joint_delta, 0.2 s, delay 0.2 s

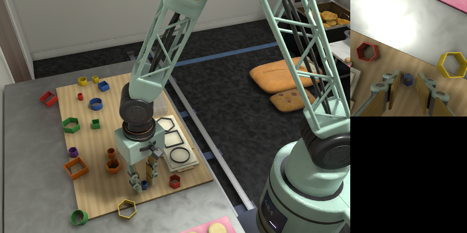R joints 19 26 132 0 22 56, 548 -174 49, 0 0 -100, 96 27 0, 36. Torso joints 23. Base. Camera 683 443 925, -27 -68 -68, -93 35 1

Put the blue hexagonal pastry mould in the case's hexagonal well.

R500500501500497500476 B500500500
